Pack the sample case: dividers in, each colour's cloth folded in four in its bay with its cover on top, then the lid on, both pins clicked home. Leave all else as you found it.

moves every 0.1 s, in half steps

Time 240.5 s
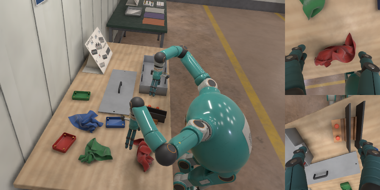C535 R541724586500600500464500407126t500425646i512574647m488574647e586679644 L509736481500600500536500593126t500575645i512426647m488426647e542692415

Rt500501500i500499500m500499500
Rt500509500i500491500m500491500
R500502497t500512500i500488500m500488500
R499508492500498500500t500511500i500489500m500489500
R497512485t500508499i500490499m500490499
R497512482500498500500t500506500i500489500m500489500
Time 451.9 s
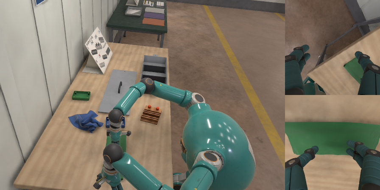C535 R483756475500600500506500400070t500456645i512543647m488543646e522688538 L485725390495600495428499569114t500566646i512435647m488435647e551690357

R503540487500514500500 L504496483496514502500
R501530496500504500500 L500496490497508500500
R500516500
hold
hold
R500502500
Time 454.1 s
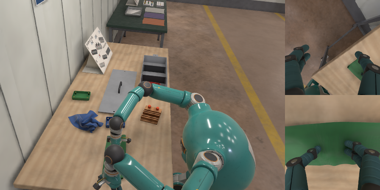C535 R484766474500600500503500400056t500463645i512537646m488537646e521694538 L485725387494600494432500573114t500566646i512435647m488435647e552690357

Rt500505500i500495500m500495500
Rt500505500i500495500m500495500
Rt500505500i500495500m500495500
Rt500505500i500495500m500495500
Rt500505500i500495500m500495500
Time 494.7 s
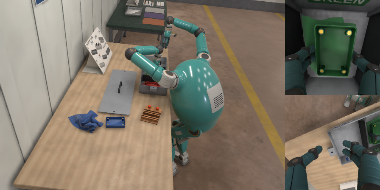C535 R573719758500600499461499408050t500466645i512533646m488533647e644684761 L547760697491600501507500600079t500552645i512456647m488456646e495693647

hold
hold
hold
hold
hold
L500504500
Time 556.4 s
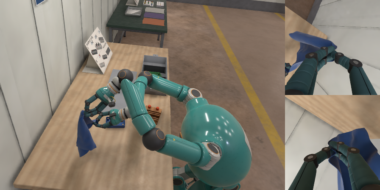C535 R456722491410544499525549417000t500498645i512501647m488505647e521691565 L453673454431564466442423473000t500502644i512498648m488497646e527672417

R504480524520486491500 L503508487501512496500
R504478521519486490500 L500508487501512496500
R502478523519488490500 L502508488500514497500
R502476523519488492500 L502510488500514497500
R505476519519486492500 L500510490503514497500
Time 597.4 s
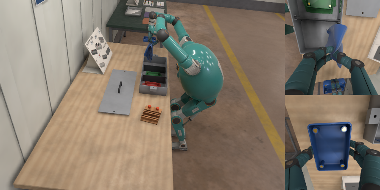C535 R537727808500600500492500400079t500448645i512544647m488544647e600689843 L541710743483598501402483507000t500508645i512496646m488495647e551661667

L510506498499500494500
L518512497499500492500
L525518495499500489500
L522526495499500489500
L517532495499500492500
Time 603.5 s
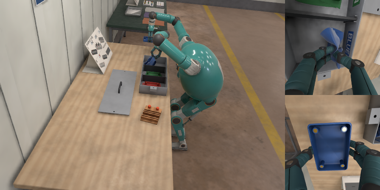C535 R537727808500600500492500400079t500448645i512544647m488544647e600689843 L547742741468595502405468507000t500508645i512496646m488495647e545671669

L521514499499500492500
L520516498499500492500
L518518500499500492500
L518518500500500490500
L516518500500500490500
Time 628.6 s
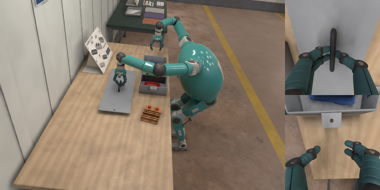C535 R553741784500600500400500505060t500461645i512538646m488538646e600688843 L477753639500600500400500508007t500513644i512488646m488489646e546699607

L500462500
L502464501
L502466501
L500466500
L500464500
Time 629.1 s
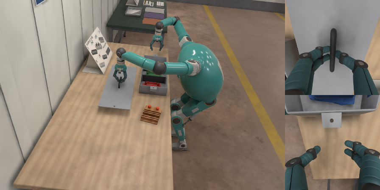C535 R553741784500600500400500505060t500461645i512538646m488538646e600688843 L477745639500600500400500508007t500513644i512488646m488489646e546696608

L500466500
L502466501
L500466503
L500466500
L500464500
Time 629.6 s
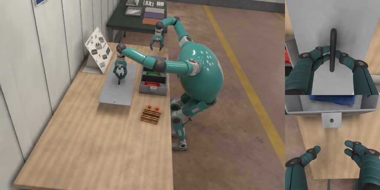C535 R553741784500600500400500505060t500461645i512538646m488538646e600688843 L477736639500600500400500508007t500513644i512488646m488489646e545693610

L500466500
L502474501
L502484501
L500490500
hold
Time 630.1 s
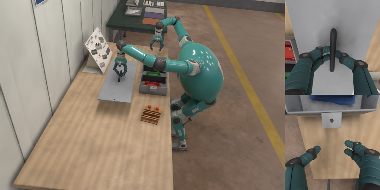C535 R553741784500600500400500505060t500461645i512538646m488538646e600688843 L477731639500600500400500508007t500513644i512488646m488489646e545691612

Li500519491m500524487
hold
hold
hold
L503498500
hold
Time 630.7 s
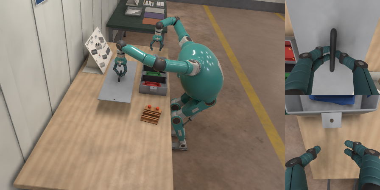C535 R553741784500600500400500505060t500461645i512538646m488538646e600688843 L477731639500600500400500508007t500513644i512488646m488489646e545691612

hold
hold
L508496506
L519496515
L533494526
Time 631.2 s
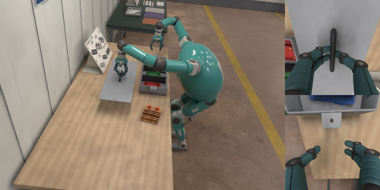C535 R553741784500600500400500505060t500461645i512538646m488538646e600688843 L479731641500600500400500508007t500513644i512488646m488489646e546691610

L545494537
L552494544
L553496543
L553496543
L551496542
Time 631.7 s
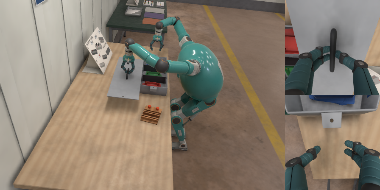C535 R553741784500600500400500505060t500461645i512538646m488538646e600688843 L493731652500600499400500508007t500513644i512488646m488489646e550690605

L550494543e511488493
L551496542e509488495
L551496542e508490496
L551496542
L550494543
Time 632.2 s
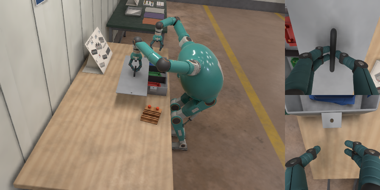C535 R553741784500600500400500505060t500461645i512538646m488538646e600689843 L506731663500600499400500507007t500513644i512488646m488489646e552688604

L552494544
L551496542
L551496542
L550496543
L550496543
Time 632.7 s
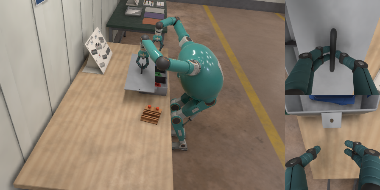C535 R553741784500600500400500505060t500461645i512538646m488538646e600689843 L520731675500600499400500507007t500513644i512488646m488489646e551686607

L551496542
L551496542
L551496542
L551496542e494480523
L551496542
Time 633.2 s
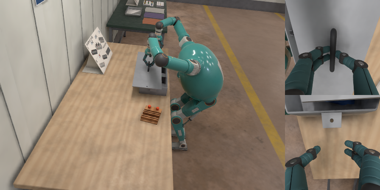C535 R553741784500600500400500505060t500461645i512538646m488538646e600689843 L534731687500600499400500507007t500513644i512488646m488489646e548682613

L551498542
L548504542
L545508539503502500500
L534508528t500475486m500525486
L519506515501500498500
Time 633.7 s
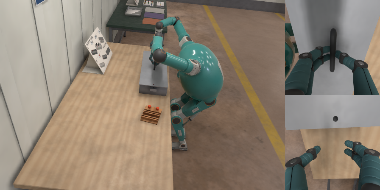C535 R554741784500600500400500505060t500461645i512538646m488538646e600689843 L547733697500600500400500508007t500513644i512488646m488489646e545679621

L508502506
hold
hold
L500496500
hold
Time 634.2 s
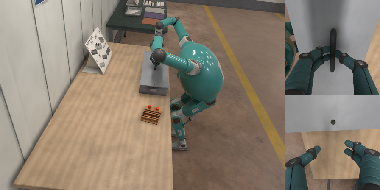C535 R554741784500600500400500505060t500461645i512538646m488538646e600689843 L548734698500600500400500508007t500513644i512489646m488489646e545679622

L500498500
hold
L501500498500502500500
L500504497
L498504496500502500500
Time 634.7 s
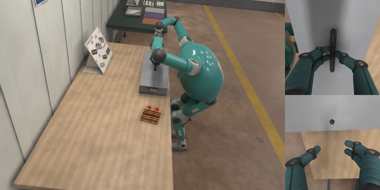C535 R554741784500600500400500505060t500461645i512538646m488538646e600689843 L548735698500600500400500509007t500513644i512489646m488489646e544680622

hold
L500498500
hold
hold
hold
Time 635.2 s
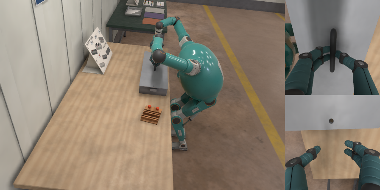C535 R553741784500600500400500505060t500461645i512538646m488538646e600689843 L548736697500600500400500509007t500513644i512489646m488489646e544680622

L500498500500502500500
hold
L501502498
L501504498
L500504497
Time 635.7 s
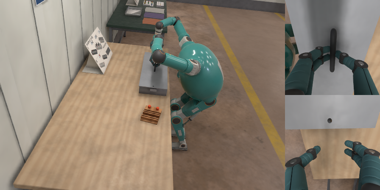C535 R554741784500600500400500505060t500461645i512538646m488538646e600689843 L548737697500600500401500510007t500513644i512488646m488489646e544681622

L500504500
L500506500
L500506500
L500502500
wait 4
L500494500
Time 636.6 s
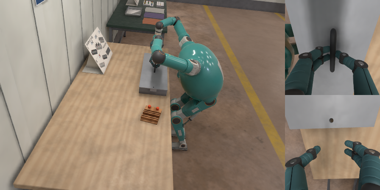C535 R554741784500600500400500505060t500461645i512538646m488538646e600689843 L547739697501600500401501510007t500513644i512488646m488489646e544682621

hold
hold
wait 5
L502496501500498500500
L502498501
hold
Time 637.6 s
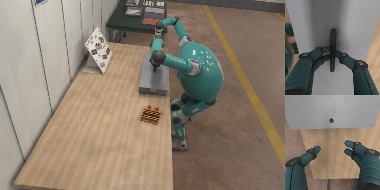C535 R553741784500600500400500505060t500461645i512538646m488538646e600689843 L548739697501600500400501509007t500513644i512488646m488489646e544682622

L500498500
L500498500
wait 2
L500502500t500487495i500510497m500514494
Lt500501500i500501500m500501500
Lt500502500i500499500m500499500
Lt500502500i500497500m500497500
Lt500503500i500496500m500496500
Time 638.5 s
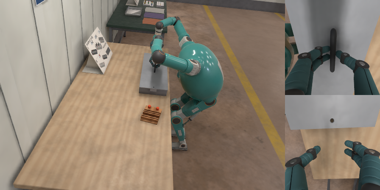C535 R554741784500600500400500505060t500461645i512538646m488538646e600689843 L548739697500600500400500509013t500516645i512486646m488487646e544682622

Lt500508500i500491500m500490500
R500500500 L501500498t500516500i500484500m500483500
Lt500513500
hold
Li500496500
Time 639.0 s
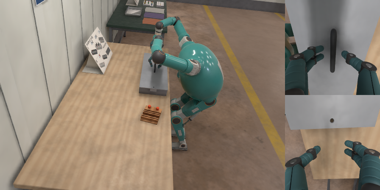C535 R554741784500600500400500505060t500461645i512538646m488538646e600689843 L548739697501600500400501509045t500532645i512470646m488470647e544682621

hold
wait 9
R500498503 L500488500
R502496507 L500472500
R506492515 L498448496500502500500e515474497
R509490520 L499432486500506500500
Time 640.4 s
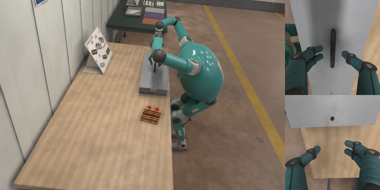C535 R554741786500600500400500505060t500461645i512538646m488538646e602689843 L547733697501600500401501510045t500532645i512470646m488469646e545679621

R511488522 L498442465499514502500
R508488522 L495466442499524502500
R508488522 L493488430500528500500
R511488522 L492498427500528500500
R510488523 L494500428500530500500
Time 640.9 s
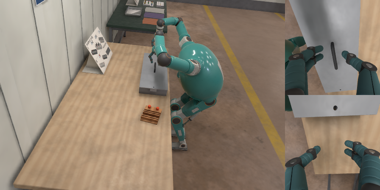C535 R557737792500600499400500505060t500461645i512538646m488538646e608691845 L546724681500600501405500531045t500532645i512469646m488469646e553680607

R510490523 L494500428497530500500
R511490522 L492500427497528500500e545514444
R512492523 L492500427500528500500
R512492523 L494502428500530500500
R512492523 L494500428497530500500
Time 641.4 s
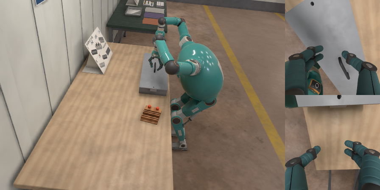C535 R560735798500600499400500505060t500461645i512538646m488538646e615693846 L544724661500600501417500556045t500532645i512469646m488469646e566686591

R512494523 L493500430497530500500
R512496523 L491500428500530500500
R512496523 L492500427500528500500
R515494523 L494498428497528500500
R515496523 L494500428497530500500
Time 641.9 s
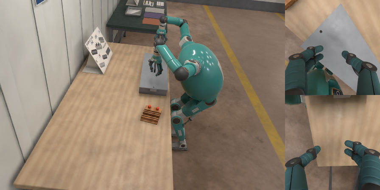C535 R563733805500600499400500505060t500461645i512538646m488538646e622696847 L542724641500600500436500577045t500532645i512469646m488469646e582690581

R514496524 L493500430500530500500
R512496523 L494500428500530500500
R514496521 L492500427498530499500
R515496523 L492500427497530500500
R515496523 L492504427499530502500
